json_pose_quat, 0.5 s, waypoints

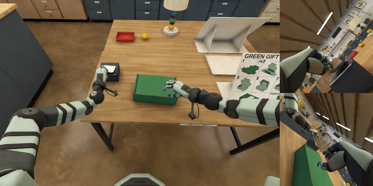R 525 -137 151, 39 47 -79, 50 61 61, 26, tips 13 20 105, 18 58 105, 3 59 105, -11 59 102. L 705 197 117, 83 2 -56, -56 1 -83, 0, tips 13 -33 104, 18 -43 106, 3 -45 105, -10 -41 102. Base. Head 0 53. Camera 130 -1 666, 60 0 -80, 0 -100 0
{"right": {"position": [0.525, -0.137, 0.151], "rotation": [0.113, 0.317, 0.891, 0.303], "gripper": 0.026, "thumb": [0.013, 0.020, 0.105], "index": [0.018, 0.058, 0.105], "middle": [0.003, 0.059, 0.105], "ring": [-0.011, 0.059, 0.102]}, "left": {"position": [0.705, 0.197, 0.117], "rotation": [0.337, -0.624, 0.627, -0.323], "gripper": 0.000, "thumb": [0.013, -0.033, 0.104], "index": [0.018, -0.043, 0.106], "middle": [0.003, -0.045, 0.105], "ring": [-0.010, -0.041, 0.102]}, "base": [0.000, 0.000, 0.000], "head": [-0.001, 0.919]}

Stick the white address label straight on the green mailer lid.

{"right": {"index": [0.017, 0.059, 0.106], "middle": [0.003, 0.058, 0.106]}, "left": {"position": [0.706, 0.196, 0.184], "thumb": [0.014, -0.036, 0.103], "index": [0.017, -0.040, 0.105]}}
